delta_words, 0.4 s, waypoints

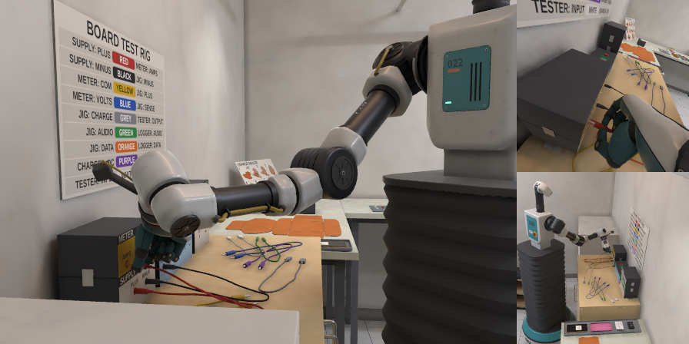R -211 239 763, -34 94 6, 17 0 99, 0, tips 18 38 106, 18 58 107, 6 45 63, -10 43 57, -22 42 51. Base. Camera 1198, 0 8 100, 100 1 0

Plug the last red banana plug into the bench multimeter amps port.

R left 6 up 2 away 2 tipleft 1t504518489i504483488m500500500r500500499l501499500 B500500500
